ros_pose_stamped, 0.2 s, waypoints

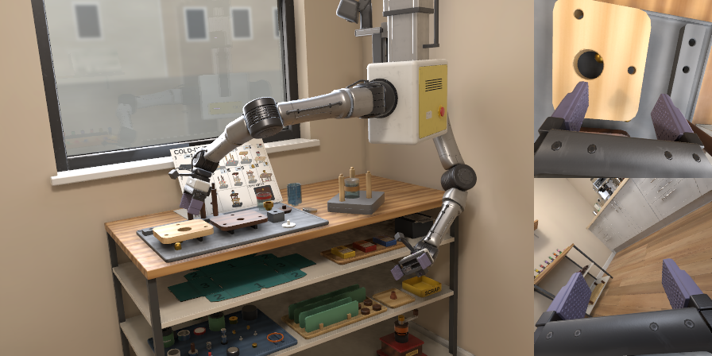R -97 238 682, -7 100 5, 85 8 -52, 94. L 528 603 906, 18 40 -90, 90 -43 -1, 83. Base. Camera -733 1728 1344, 62 -76 -21, -78 -62 -6
right_pose: {position: {x: -0.0970, y: 0.2384, z: 0.6818}, orientation: {x: -0.590, y: -0.357, z: -0.333, w: 0.643}}
right_gripper: {position: 0.0940}
left_pose: {position: {x: 0.5284, y: 0.6035, z: 0.9063}, orientation: {x: -0.824, y: -0.520, z: -0.187, w: 0.122}}
left_gripper: {position: 0.0831}
base: {forward: 0.0000, left: 0.0000, turn_left: 0.000}

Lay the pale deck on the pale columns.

right_pose: {position: {x: -0.0975, y: 0.2378, z: 0.6816}, orientation: {x: -0.590, y: -0.357, z: -0.332, w: 0.643}}
left_pose: {position: {x: 0.5379, y: 0.6230, z: 0.9021}, orientation: {x: -0.809, y: -0.532, z: -0.209, w: 0.138}}
base: {forward: -0.0002, left: 0.0001, turn_left: 0.000}
